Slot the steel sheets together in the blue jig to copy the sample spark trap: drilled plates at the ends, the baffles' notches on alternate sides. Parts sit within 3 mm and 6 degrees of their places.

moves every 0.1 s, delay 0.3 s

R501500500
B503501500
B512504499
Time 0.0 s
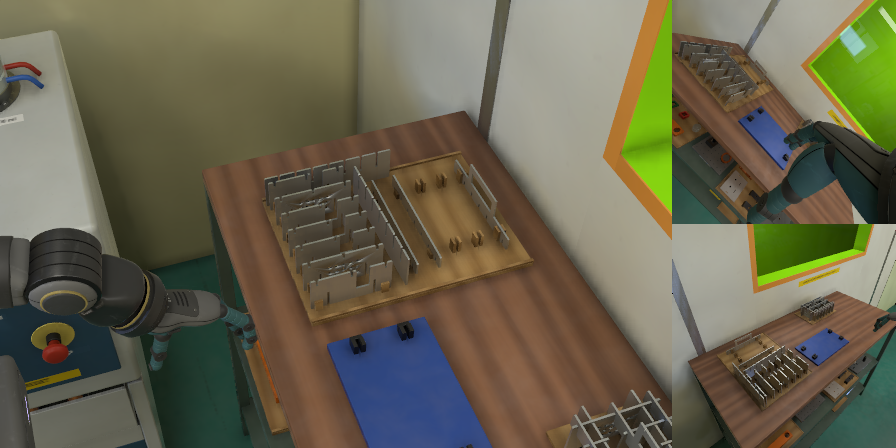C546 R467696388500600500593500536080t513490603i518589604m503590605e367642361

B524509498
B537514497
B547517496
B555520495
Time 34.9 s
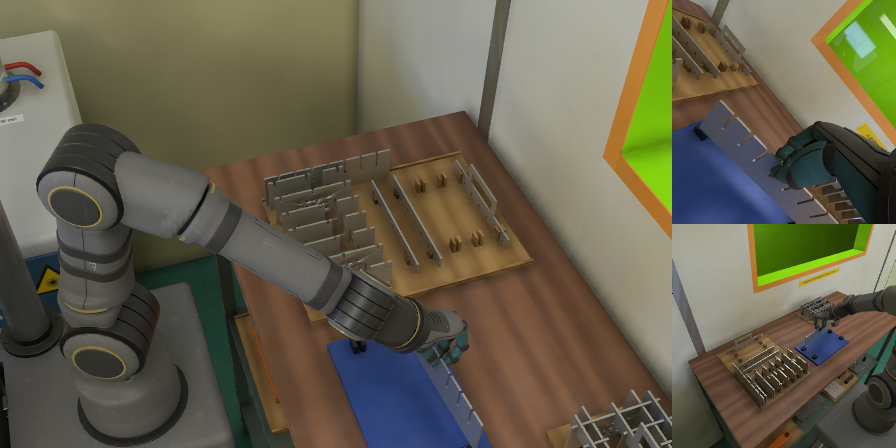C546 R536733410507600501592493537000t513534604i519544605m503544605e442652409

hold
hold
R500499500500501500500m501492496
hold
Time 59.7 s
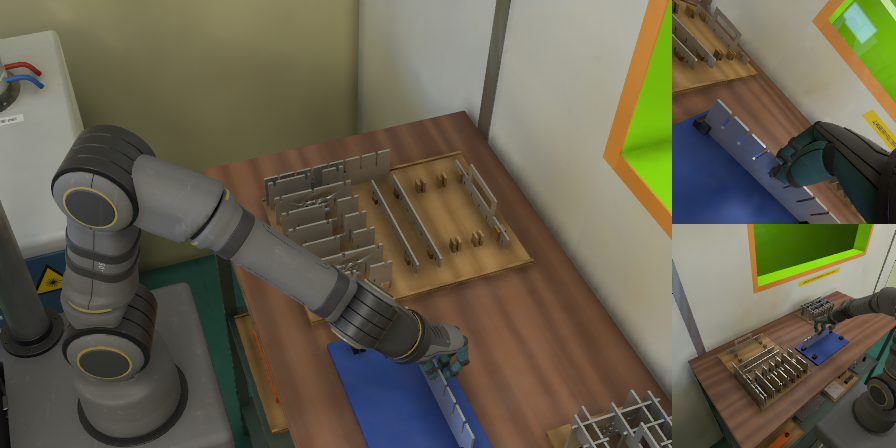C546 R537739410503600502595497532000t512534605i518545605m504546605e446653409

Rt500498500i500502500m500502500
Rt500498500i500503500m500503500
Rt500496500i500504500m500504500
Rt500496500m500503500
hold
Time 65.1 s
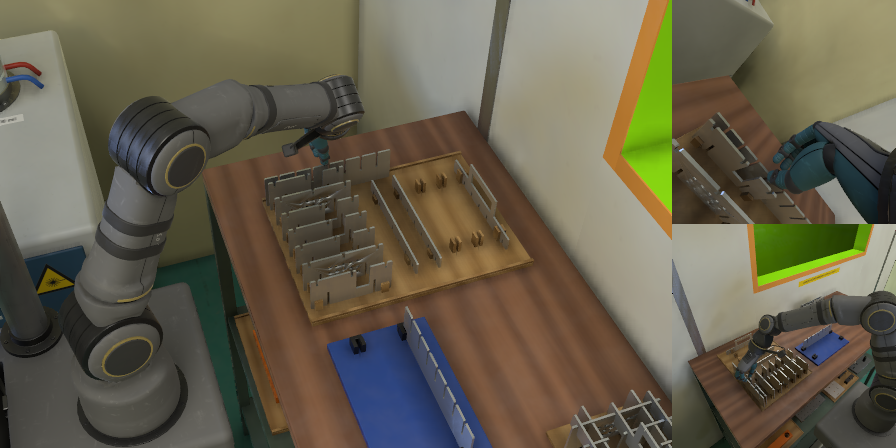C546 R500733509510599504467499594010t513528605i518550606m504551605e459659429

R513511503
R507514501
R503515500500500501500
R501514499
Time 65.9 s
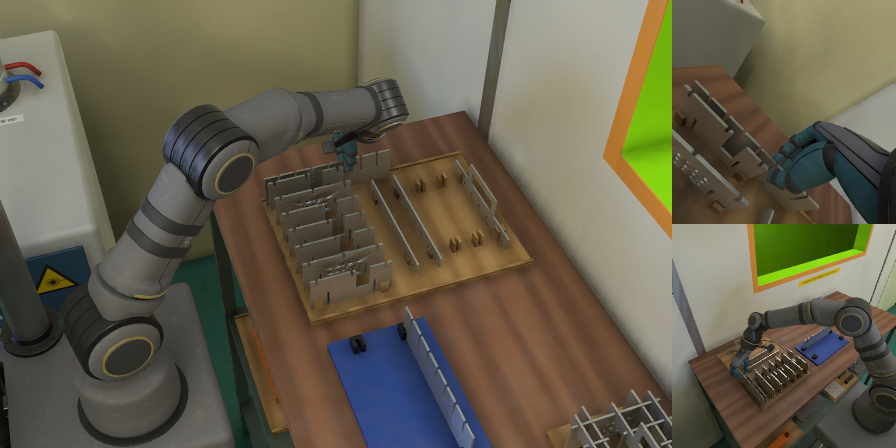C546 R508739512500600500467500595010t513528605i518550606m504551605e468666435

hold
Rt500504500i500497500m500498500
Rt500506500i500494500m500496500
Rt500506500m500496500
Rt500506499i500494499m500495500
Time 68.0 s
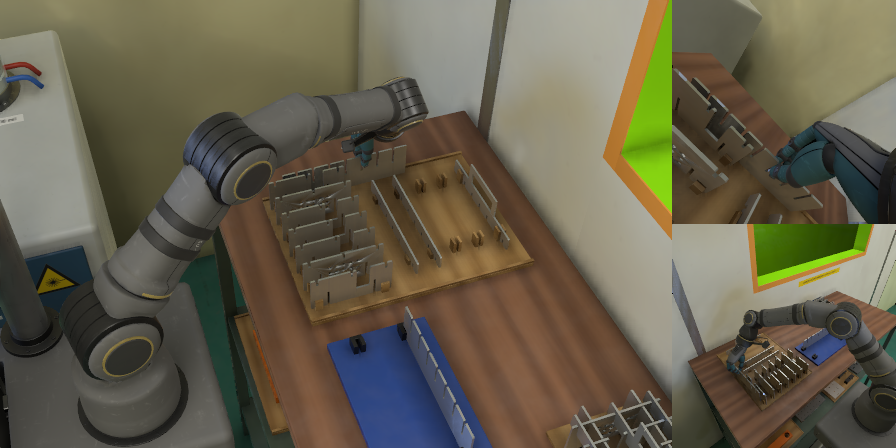C546 R515740514500600500467500594000t513534605i518545605m503546605e473672438

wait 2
Rt500508497i500494498m500497499
Rt500503499i500498499m500499499
Rt500499500i500501500m500501500
Rt500499500i500502500m500502500
Rt500498500i500502500m500502500
Rt500498500i500502500m500503500
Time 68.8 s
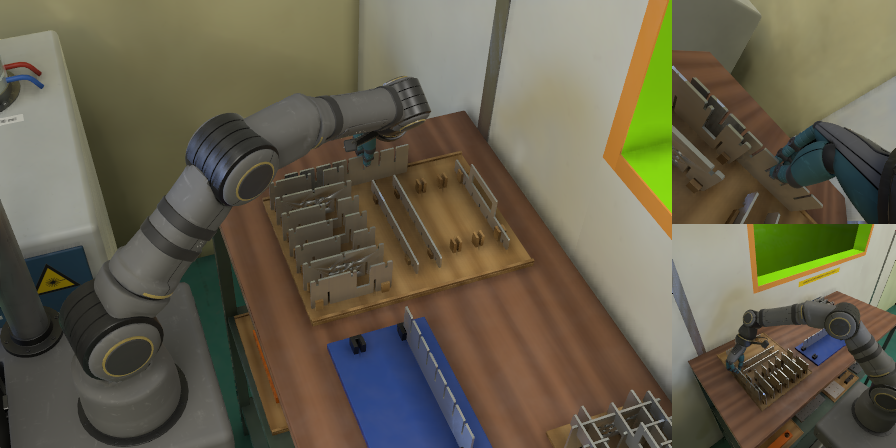C546 R516740515500600500467500595000t513534605i518545605m503546605e474672438

Rt500496500i500504500m500504500
Rm500502500
Rm500501500
hold
R500500499
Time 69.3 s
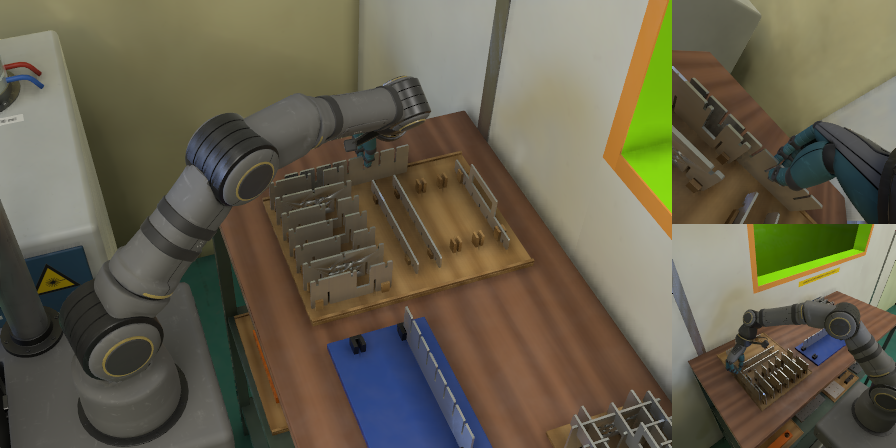C546 R516740515500600500467500595007t513530605i518549605m503550605e474672438

R496500498
R492499496
R486499494500499500500
R482499492500498500500
R482499492
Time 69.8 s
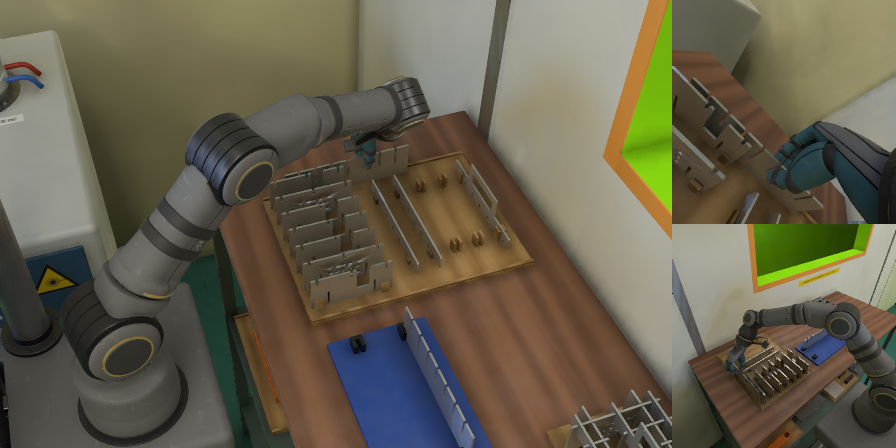C546 R515740515500600500467500595010t513528605i518551606m503550605e474672438

R484500493
R489500495
hold
R498499498
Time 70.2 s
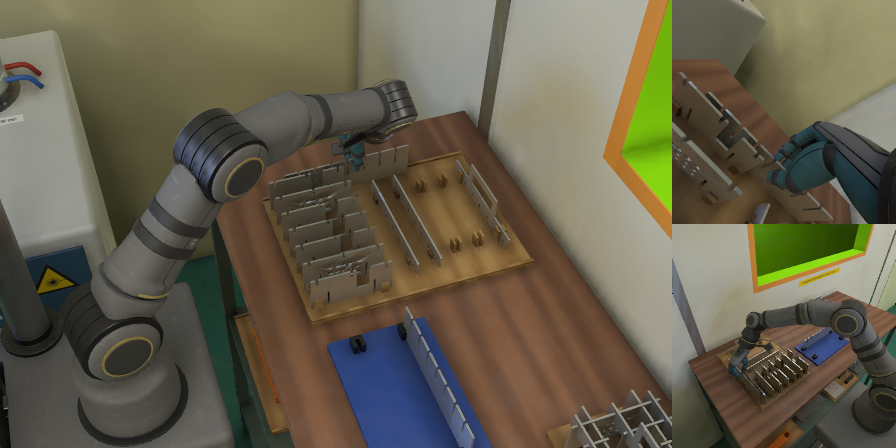C546 R510740512500600500466500594010t513528605i518551606m503550605e470668436

hold
hold
hold
Rt500506500i500494500m500495500
hold
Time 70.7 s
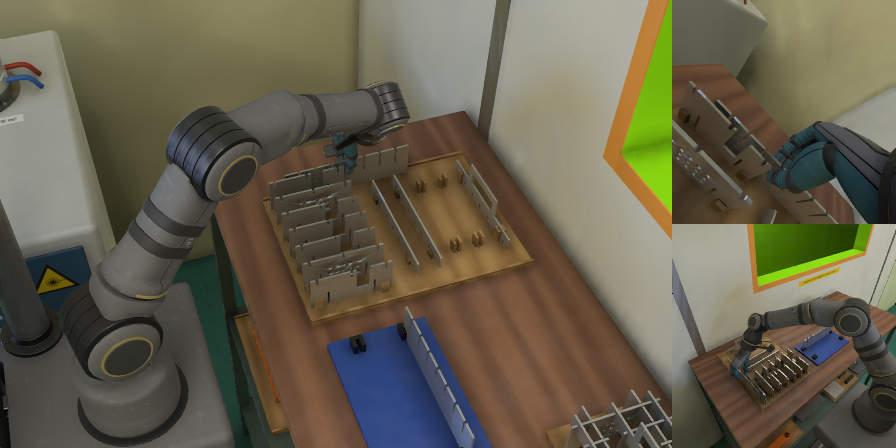C546 R508740512500600500466500594010t513528605i518551606m503550605e469667435

Rt500506500i500494500m500495500
Rt500506499i500494499m500495500
Rt500504499i500497499m500499500
Rt501508497i499495498m501499499
R501499499t502512495i499493497m501498498
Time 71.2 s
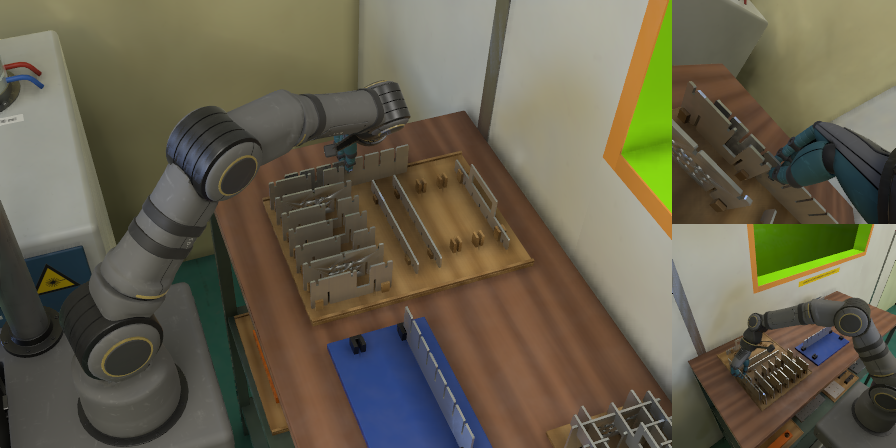C546 R508740512500600500466500594001t512532605i518546606m503546605e469667435

R500497499
R500492499t501512496i499492497m500496498
R500485500
R500475500
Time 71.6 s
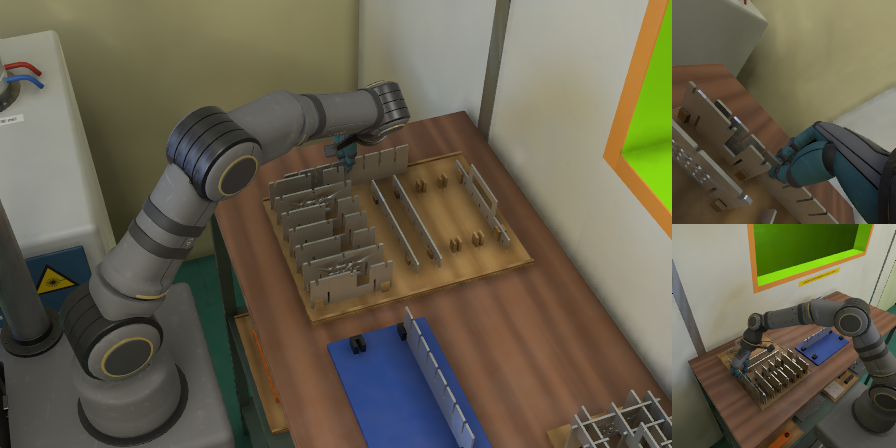C546 R508740512500600500466500594000t513534604i518545606m504546605e469667435

R501467499
R500461499
R500460499
R500464499
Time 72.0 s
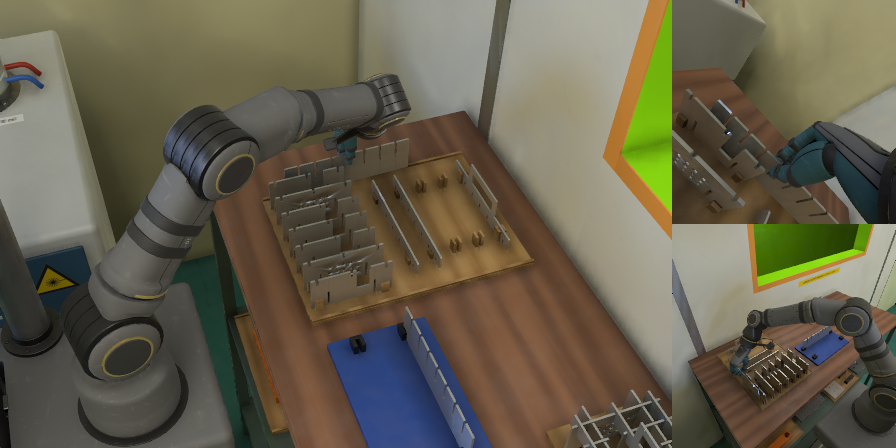C546 R508736512500600500466500594000t512534605i518545606m503546605e468666435

R500471499
R501480499
hold
hold
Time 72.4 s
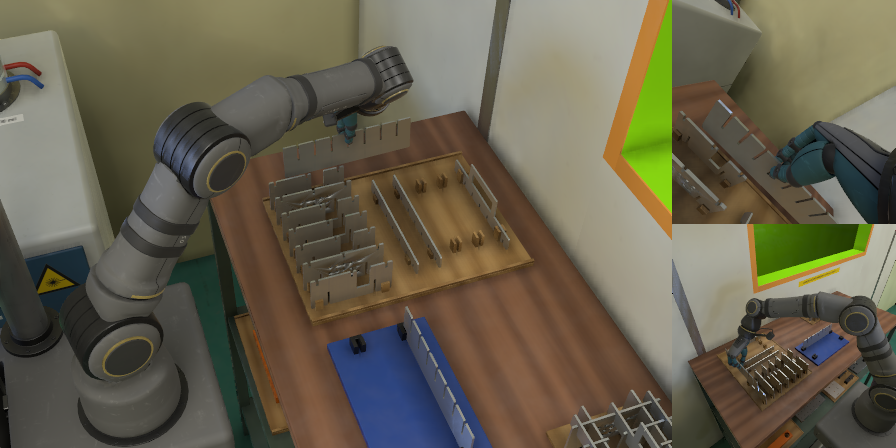C546 R508725512500600500466500594000t512534605i518545606m503546605e466664433

R500497499
hold
hold
hold
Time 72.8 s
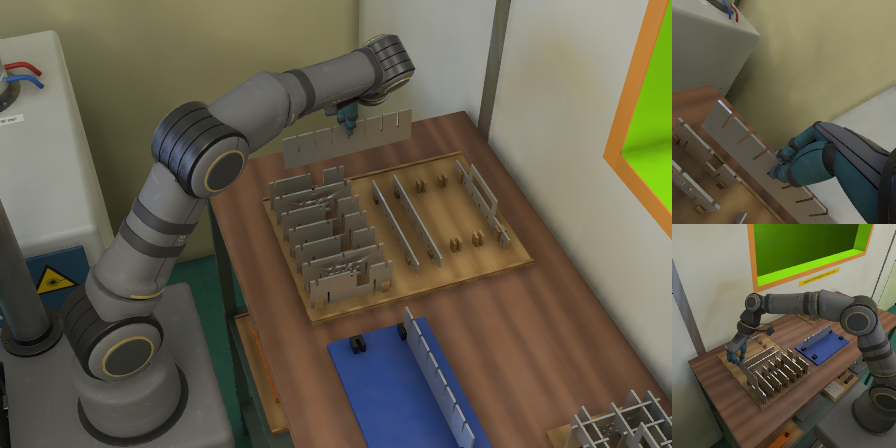C546 R508721512500600500466500594000t512534605i518545606m503546605e466664433

R501496492500503500500
R502493485500506500500
R503492473501511500500
R504493463501515500500
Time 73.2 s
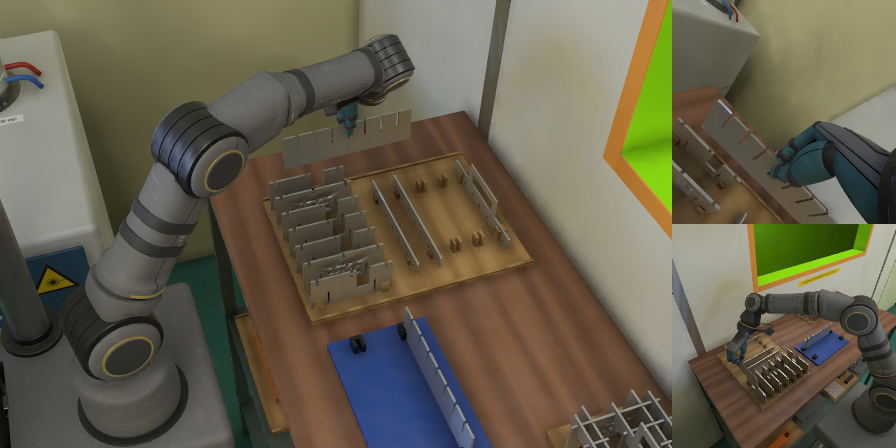C546 R508721512500600500466500594000t512534605i518545606m503546605e465664433

R505495452501519500500
R506496445500522500500
R507498441500524500500
R507498439500525500500
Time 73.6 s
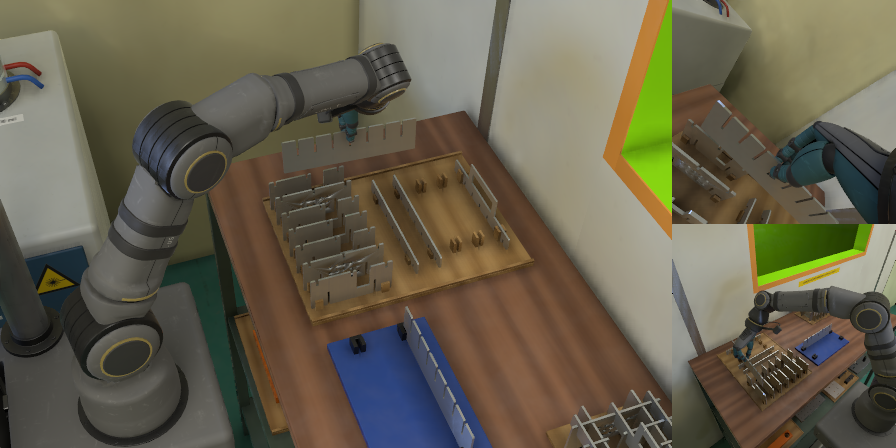C546 R509719504500600501477499597000t512534605i518545606m503546605e462660429

R507499438500526500500
R506499438500526500500
R506499438500526500500
R506499438501526500500
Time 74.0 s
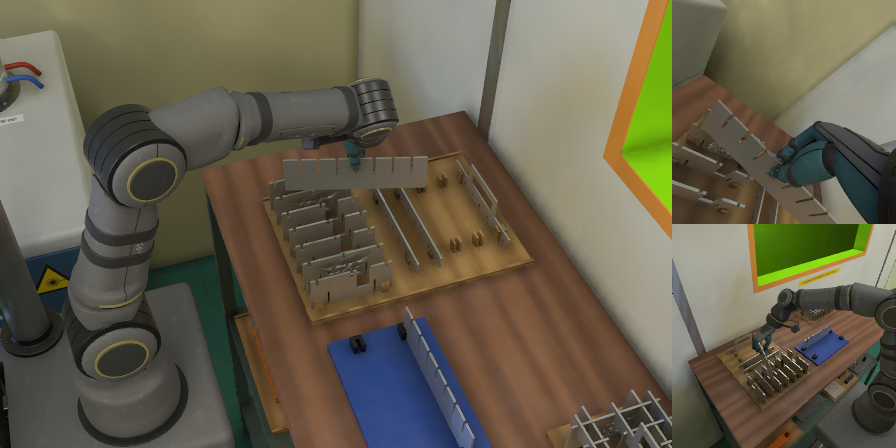C546 R511719487500600501501499600000t512534605i518545606m503546605e451654420

R507499439501526500500
R507499439501526500500
R507499439500526500500
R506499439500525500500
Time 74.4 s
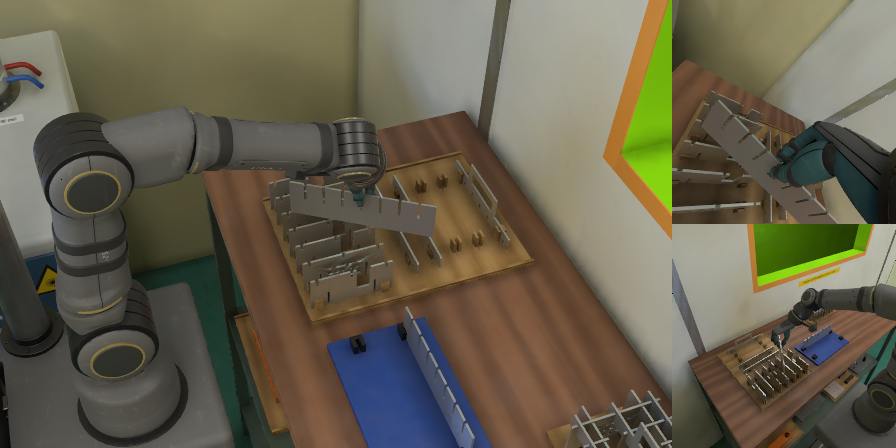C546 R513719468501600502529498596000t512534605i518545606m503546605e439652413

R507499438500525500500
R507499438500525500500
R507499438500526500500
R507499439500526500500
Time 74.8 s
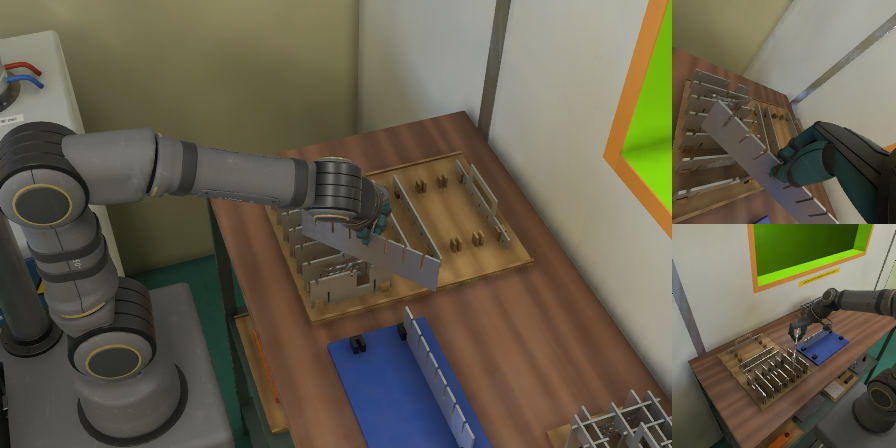C546 R515719447502600503556497583000t512534605i518545606m503546605e428652409

R506499439500526500500
R507500439500526500500
R507503439500526500500
R506509441500525500500
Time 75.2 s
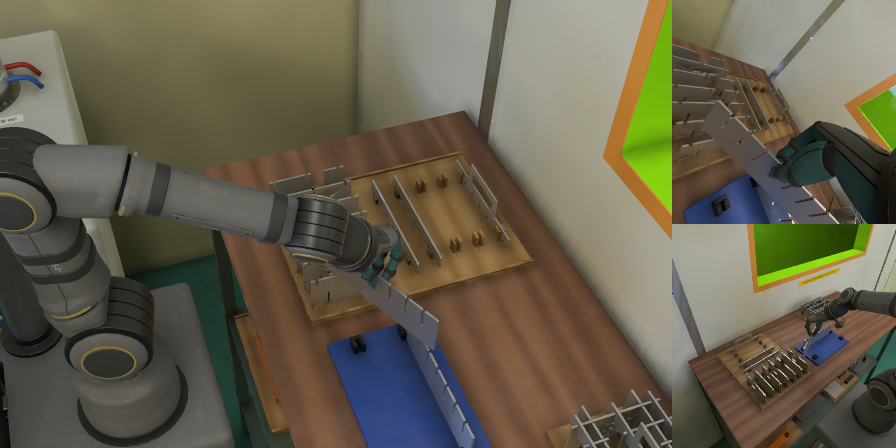C546 R517719428503600502577496564000t512534605i518545606m503546605e422653409

R506519448500522499500t503511496
R504528459499517499500
R503533474499511500500
R502531486
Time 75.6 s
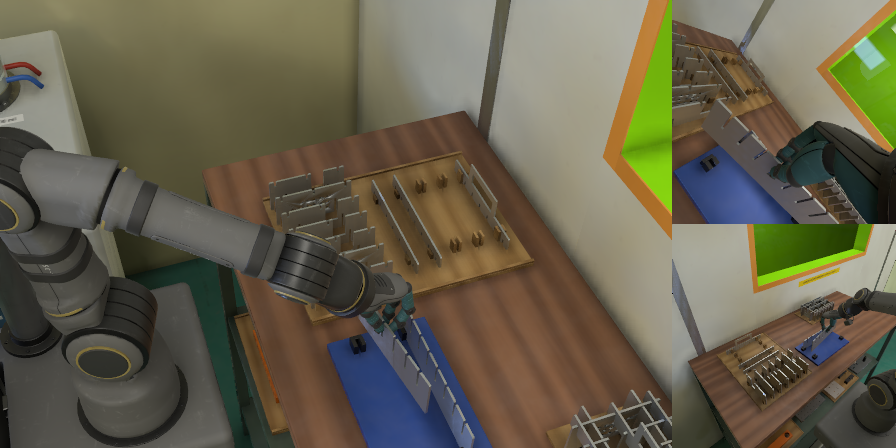C546 R519721410504600502591496542000t512534605i517545606m503546605e421653409

R501522495
R501512498
hold
hold
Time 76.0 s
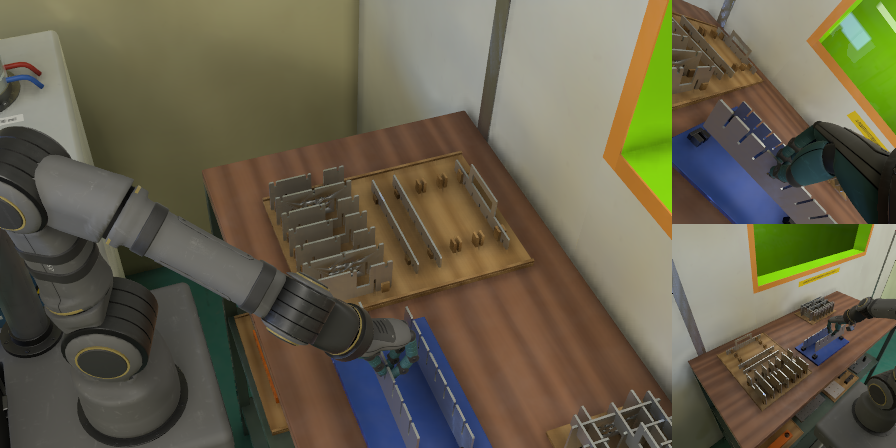C546 R519731404504600501594496533000t513534605i518545606m503545605e425652408

hold
hold
hold
hold
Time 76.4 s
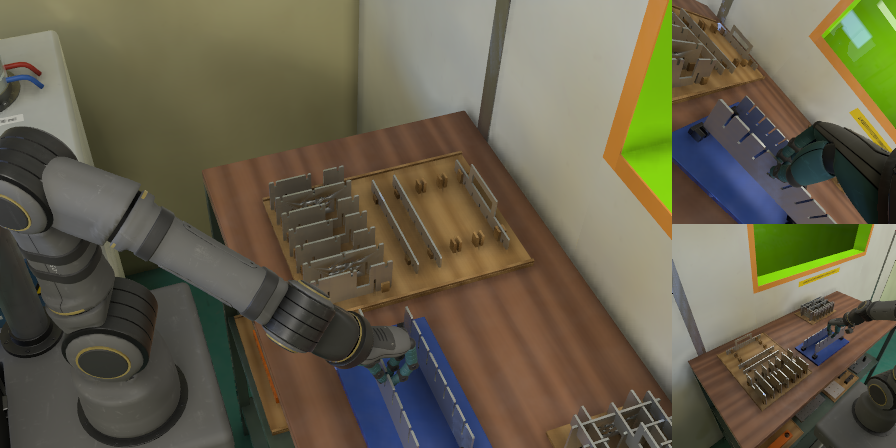C546 R519732404504600501594496533000t513534605i518545606m503545605e426652408

R501499501
hold
hold
hold
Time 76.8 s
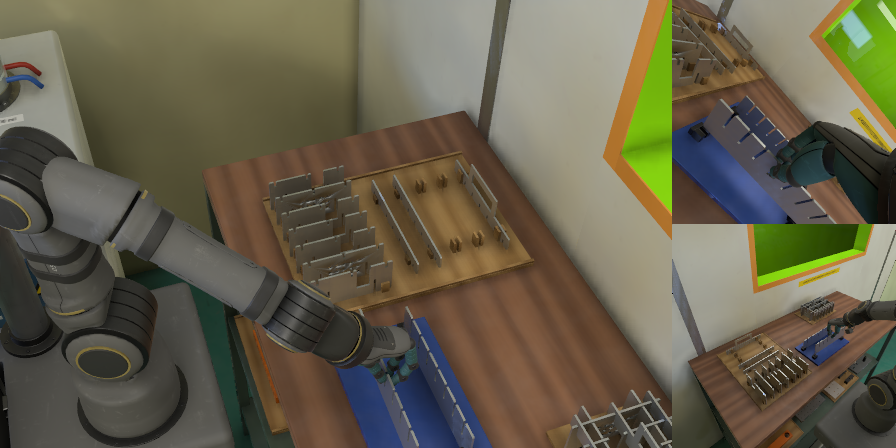C546 R520732404504600501594496533000t513534605i518545606m503545605e426652408

R500500500
R500500500501499499500t501511496
R500501500501498499500
R500501500501498499500
R500503500501498499500
R500504500
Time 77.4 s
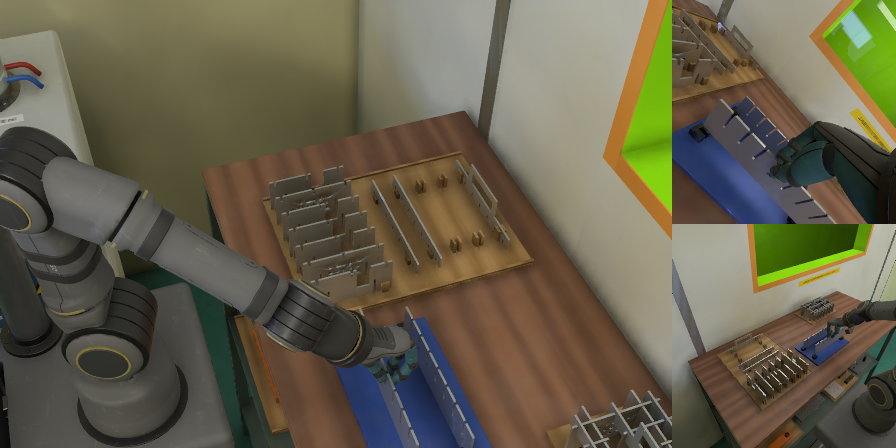C546 R519732404504600501594496533000t513534605i518545606m503545605e426652408

R500505499
R501505500
R501506500
R501506500
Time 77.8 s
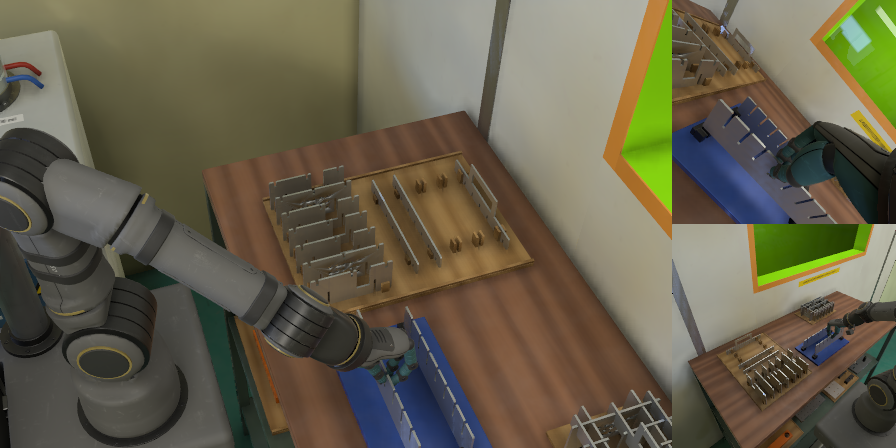C546 R519733404505600502594494535000t512534605i518545606m503545605e426652408

hold
hold
hold
hold
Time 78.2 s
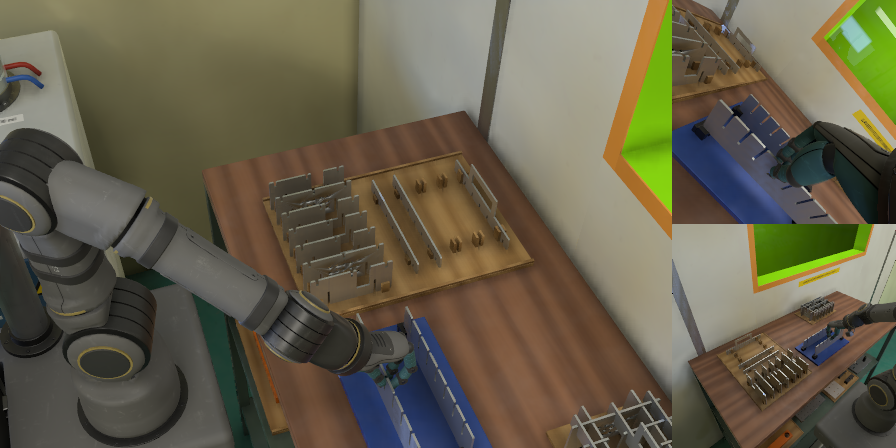C546 R519735404505600503593494535000t512534605i518545606m503545605e427652407

R500502500
R501505500
R501507499
R501508499
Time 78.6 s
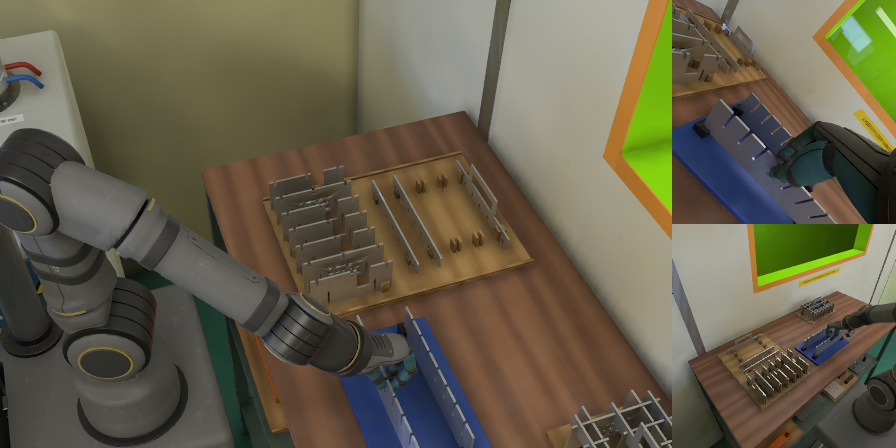C546 R519736404505600503593494535000t512534605i518545606m503545605e428652407

hold
hold
hold
hold
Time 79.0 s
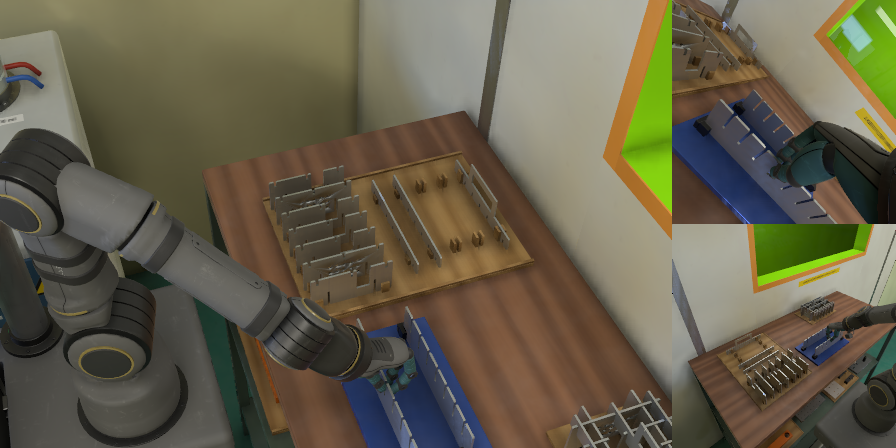C546 R519738404505600503593494535000t512534605i518545606m503545605e429652407

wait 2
R500501500t501505498i500496498m500498499
Rt501500500i500499500m500499500
Rt500499500i500501500m500501500
Rt500499500i500502500m500502500
R501500500t500498500i500502500m500503500
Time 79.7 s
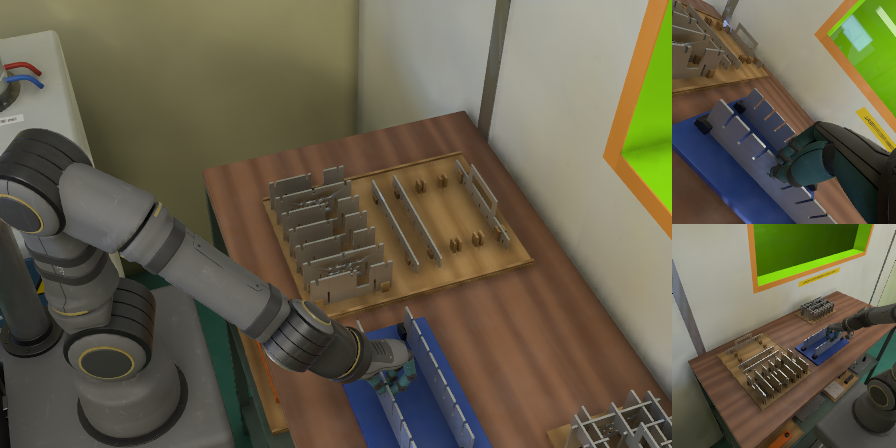C546 R519739404505600503593494535000t512534605i518545606m503545605e429652407

R501500500t500497500i500503500m500503500
Rt500495500i500505500m500504500
Rt500496500i500503500m500502500
hold
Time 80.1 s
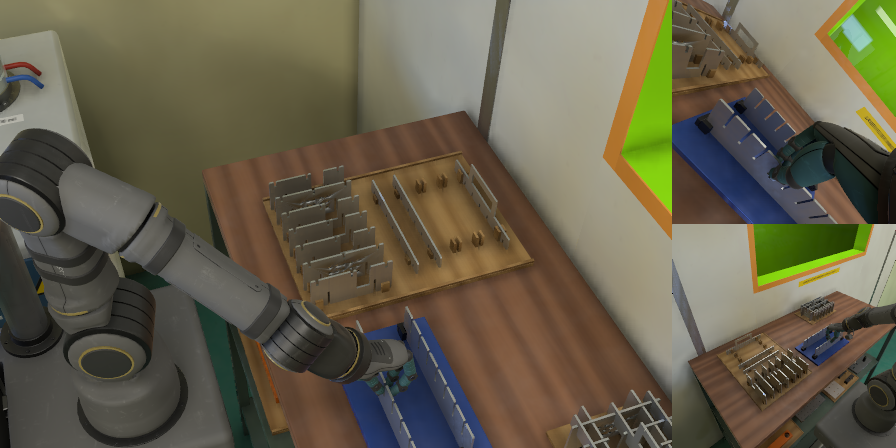C546 R519739404505600503593494535003t512532605i518548606m503548605e430652407

hold
hold
Re498500496
Re497501492
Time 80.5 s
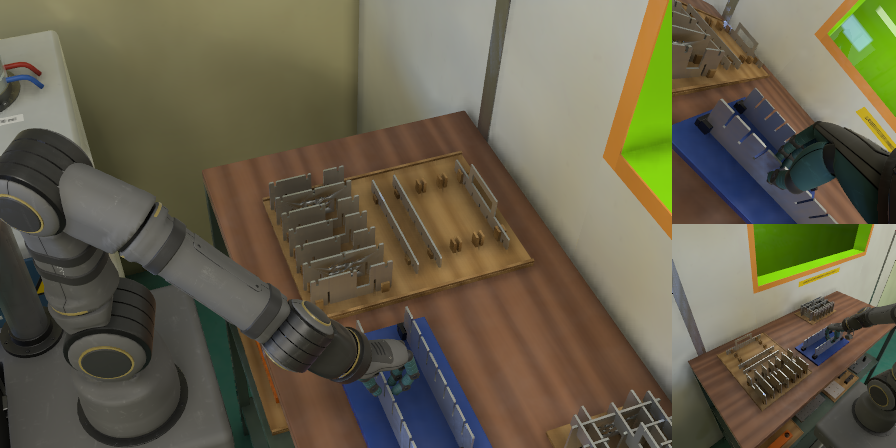C546 R519739404505600503593494535010t512528605i518551606m503550605e430652407

Re496501488
Re496502486
Re495502484
R501499500e495502484
R501494500e492502487
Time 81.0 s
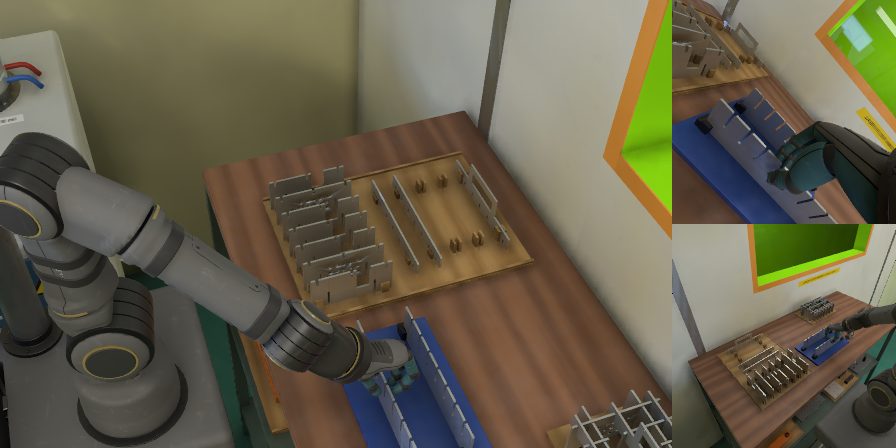C546 R519739404506600503593494535010t512527605i518551606m503550605e429652405

R501486500
R500477503500502500500
R498470508500505500500
R495471521500512501500
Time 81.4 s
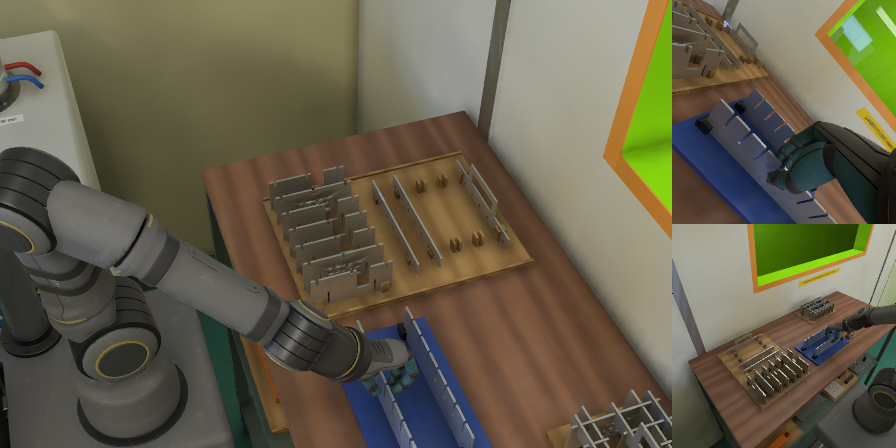C546 R519738404505600503593494535010t512527605i518551606m503550605e427653401

R491476536499520501500
R487485551499528502500
R484492561499534502500e472507544
R483497567500537501500e477509549
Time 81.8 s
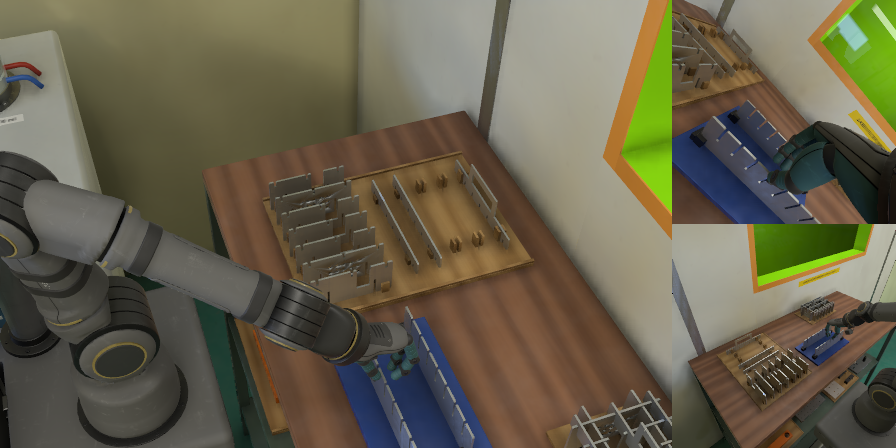C546 R519731406506600503595494531010t512527605i518551606m503550605e422654401

R482500570500539501500e484510549
R482502571500540501500e495507543
R481502572500541501500e507504537
R481502572501541501500
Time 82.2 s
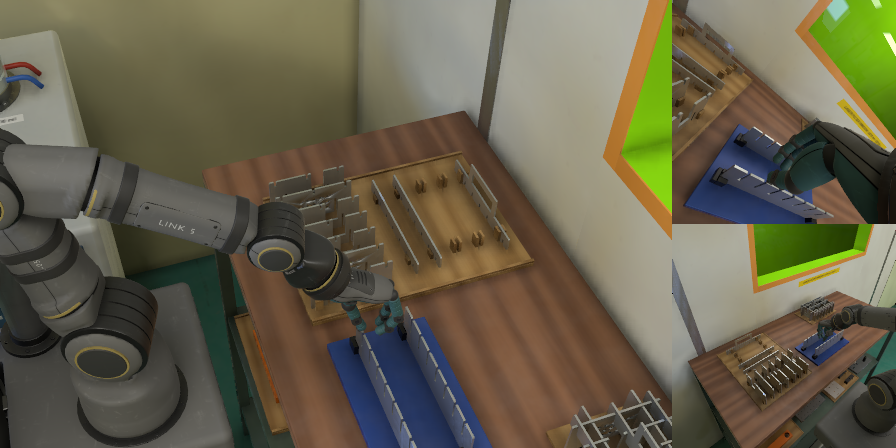C546 R514727422504600500600496501010t512527605i518551606m503550605e413655414

R481500573501541500500
R481500573502540500500e530505540
R481499573502540500500e526515552
R481501570502538501500e520525560
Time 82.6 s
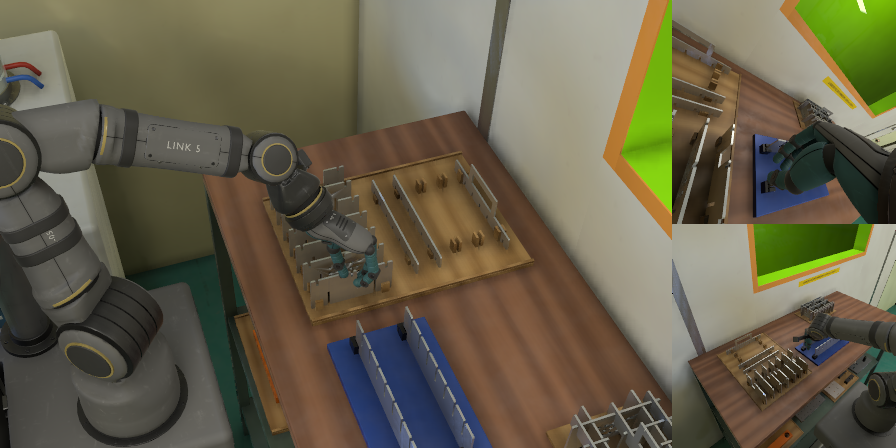C546 R509727444502600498591497459010t512527605i518551606m503550605e413657426

R481504566502536502500e518533562
R483509559502532503500e517535556
R485513551502528503500e517535548
R489517539501521502500e515530536
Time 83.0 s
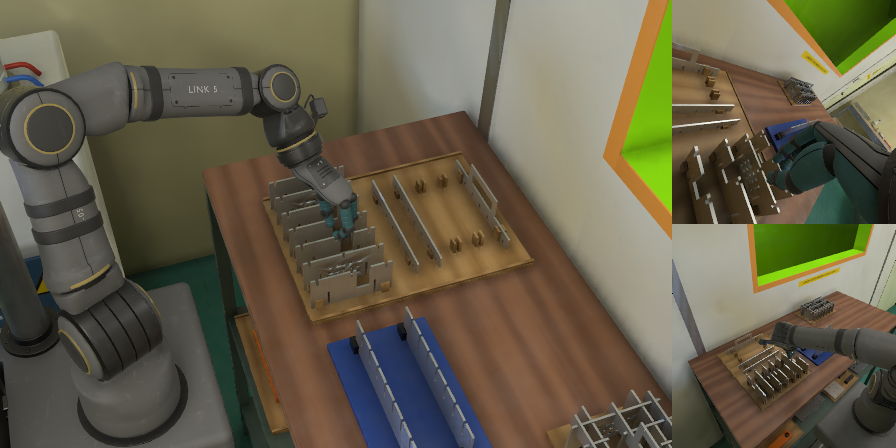C546 R503726466503600498566497425010t512527605i518551606m503550605e420660441

R493520526501514502500
R496517514501508501500
hold
hold
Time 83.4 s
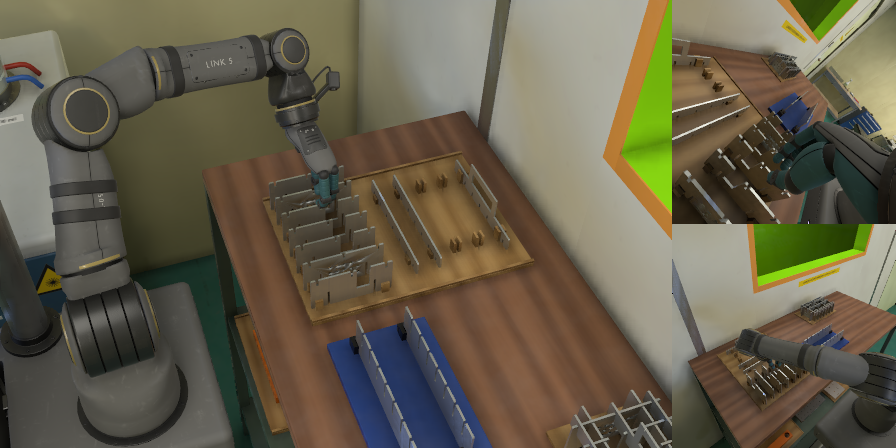C546 R498730484500600499537499407010t512527605i518551606m503550605e426673458

hold
R501500500
hold
hold
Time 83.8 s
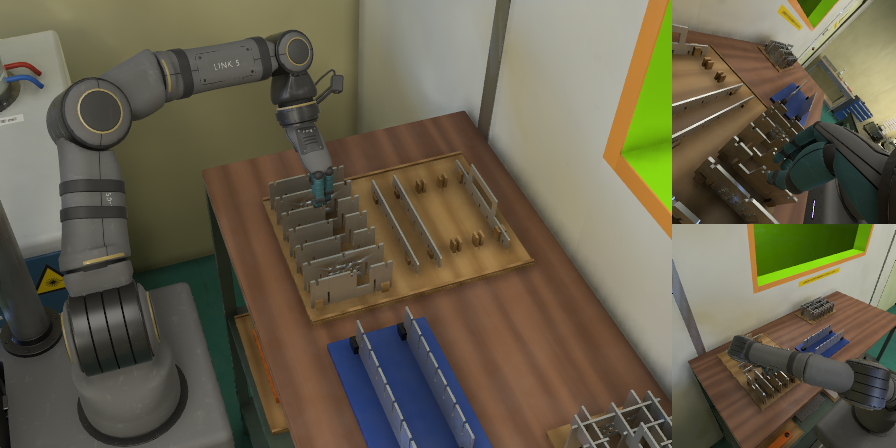C546 R497733486500600500532500405010t512527605i518551606m503550605e427674460

R501499498
R500499497499500499500
R500503497
R500508498
R501513499
R501516499
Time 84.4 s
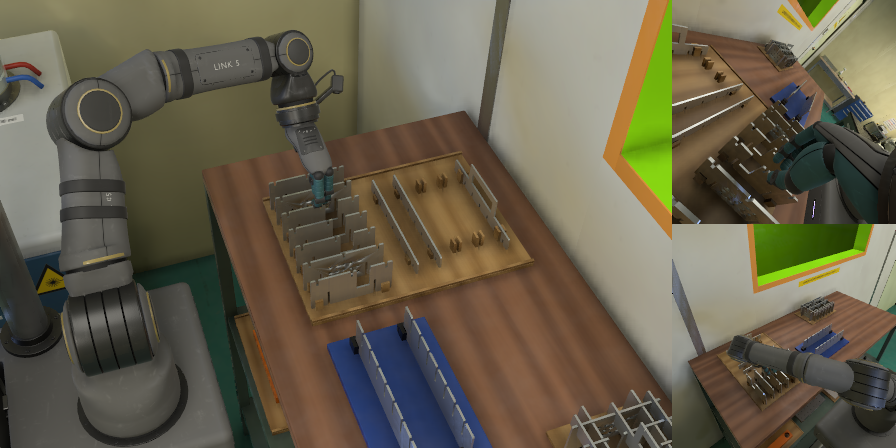C546 R497733486500600500532500405010t512527605i518551606m503550605e427674460

R501516499
R501515499
hold
hold
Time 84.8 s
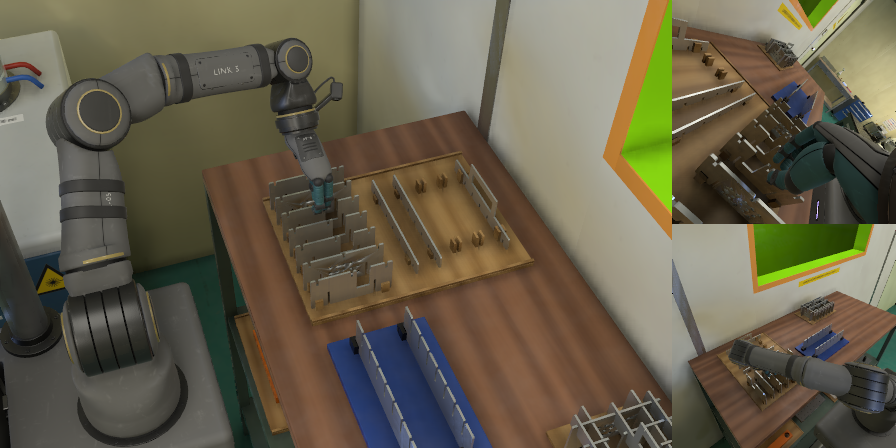C546 R497737486501600499532499405010t512527605i518551606m503550605e426676461

hold
hold
hold
hold
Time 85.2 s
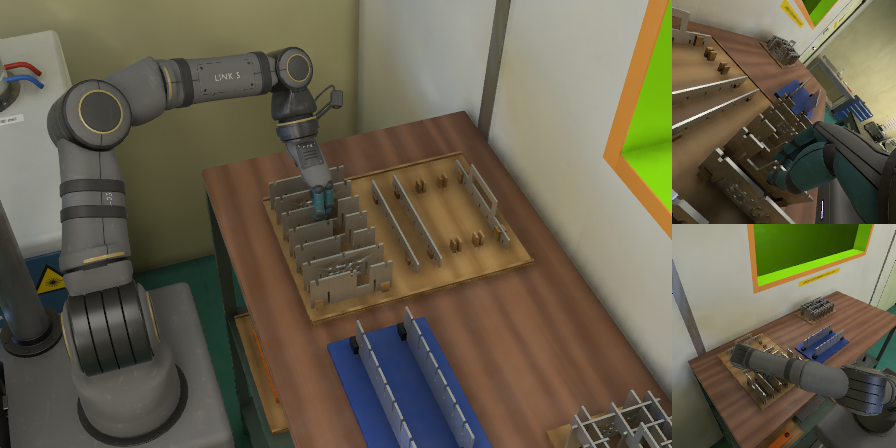C546 R497740486501600499532499405010t512527605i518551606m503550605e426677462

R500500499
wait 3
Rt500505500i500495500m500497500
Rt500507500i500493500m500495500
Ri500492499m500495500
Rt500507500i500494499m500495500
Rt501503499m500499500
Rt501507497i499495498m500499499
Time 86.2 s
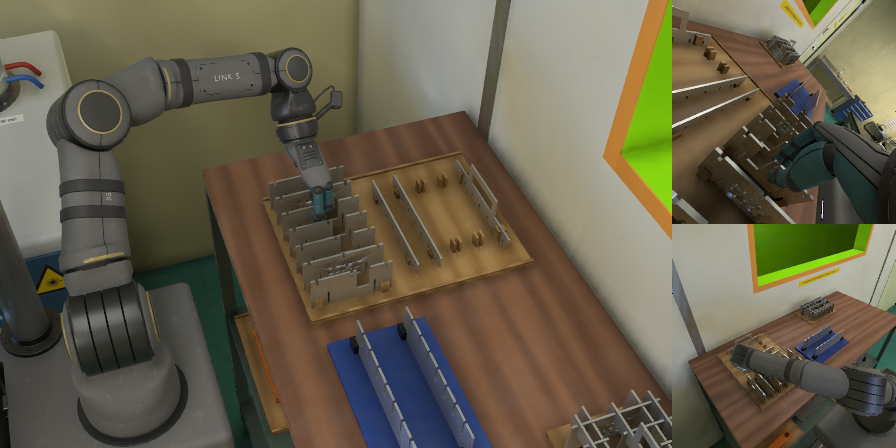C546 R497740485501600499532499405005t512530605i518548606m503548605e426677462

R501499499t502511495i499492497m500498498
R501498499t501513495i499491497m500497498
R501495499
R501488499i499491496
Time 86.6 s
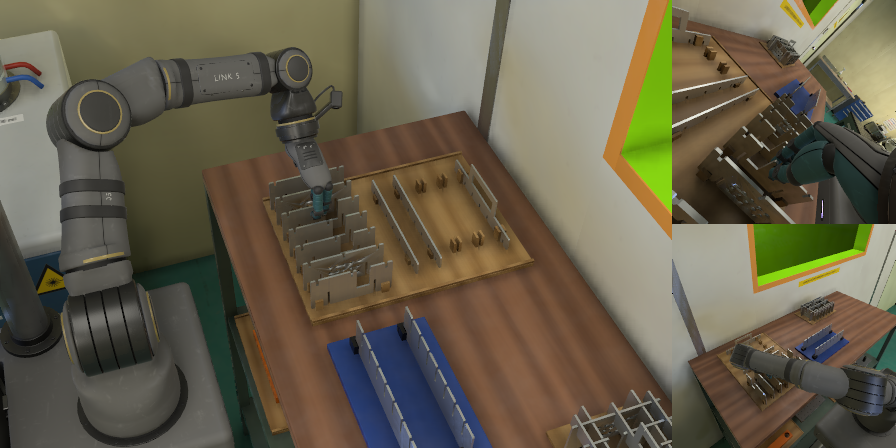C546 R497740485501600499532499405000t512533605i518545606m503546606e426677462

R500481499
R500472499
R500464499
R501461499e504488491
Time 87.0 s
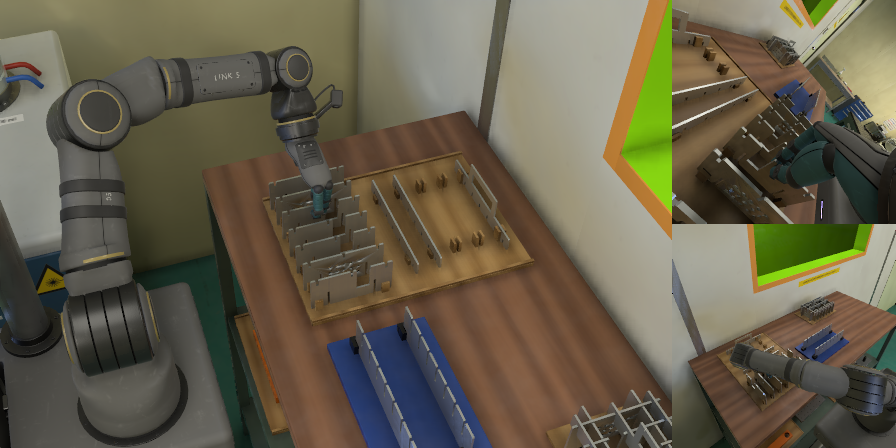C546 R497738485501600499532499405000t512534605i518544606m503545605e426676461

R501463499
R501469499
R501477499
R501485499
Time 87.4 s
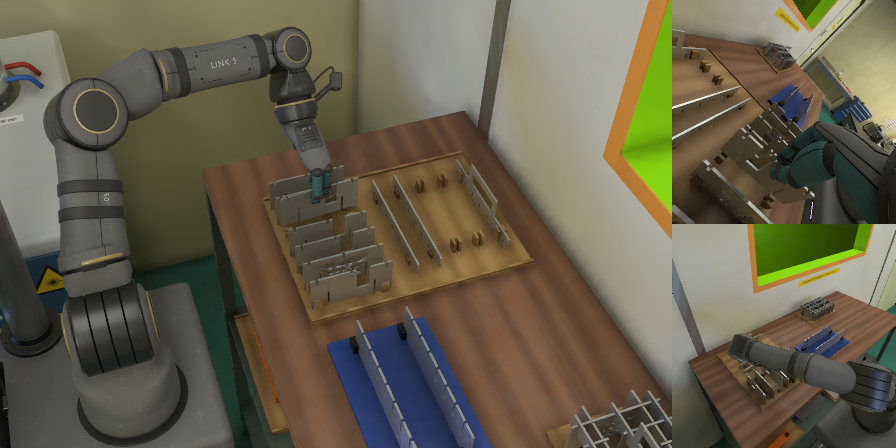C546 R497730485501600499532499405000t512534605i517544606m503546605e426674459

hold
hold
hold
hold
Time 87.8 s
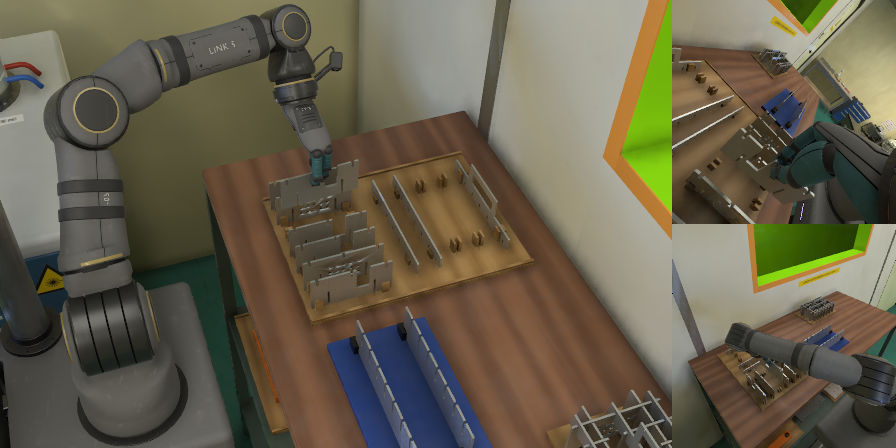C546 R497722485501600499532499405000t512534605i517544606m503546605e427672458

R503495492
R506492484
R512490470500501500500
R517491457
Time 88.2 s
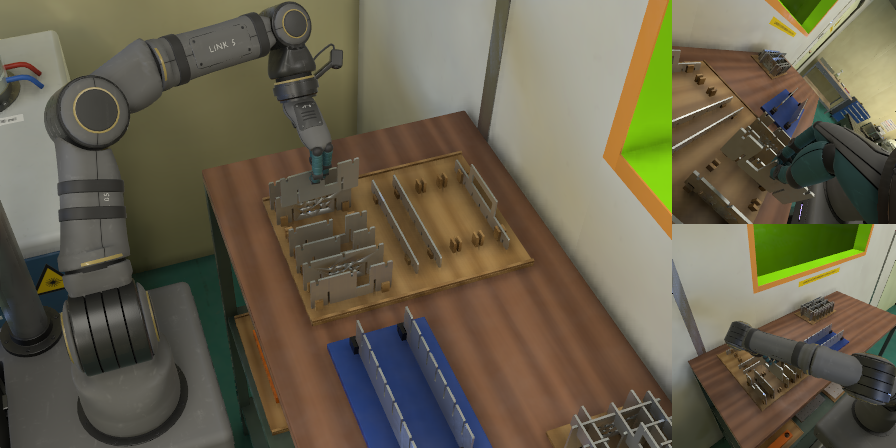C546 R497721485501600499532499405000t512534605i517544606m503546605e427671458

R522494445499502500500e502481477
R525497436
R527499430
R528499427499501500500
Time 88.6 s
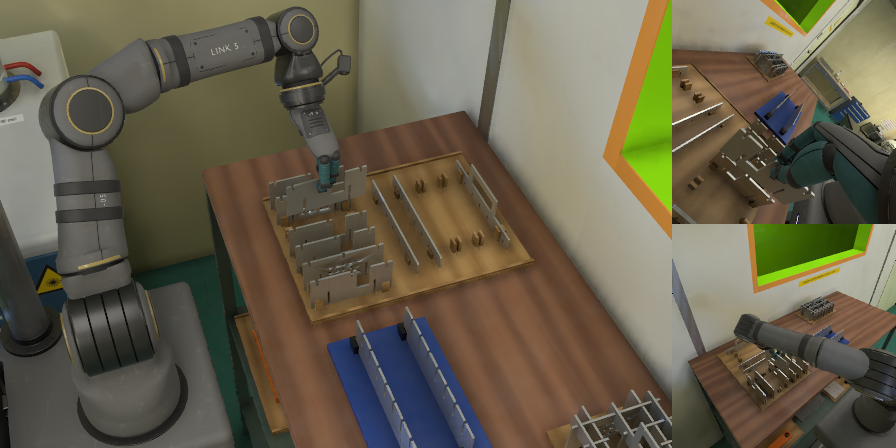C546 R501718477501600499532499405000t512534605i517544606m503546605e427669455

R528499426498502499500
R529499426e509486479
R529500426e512487480
R529500426499501499500e515488480
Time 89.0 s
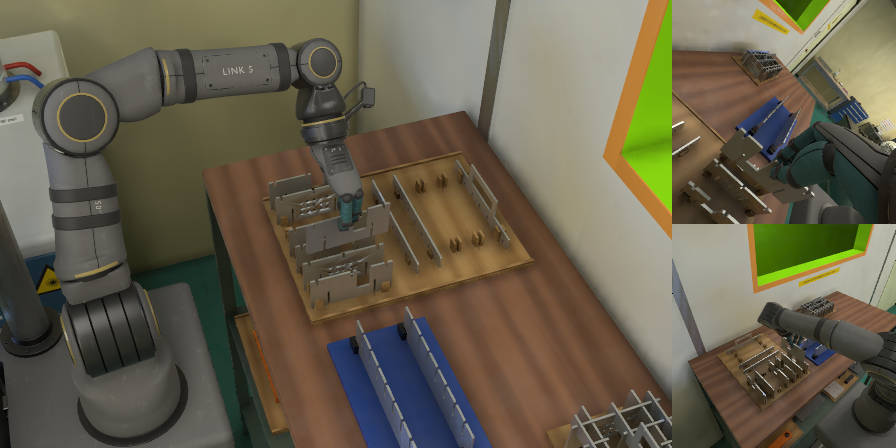C546 R510718453501600498530498405000t512534604i517544605m503546605e428662445

R529500425499501499500
R528500426498502499500
R526502431
R524505438
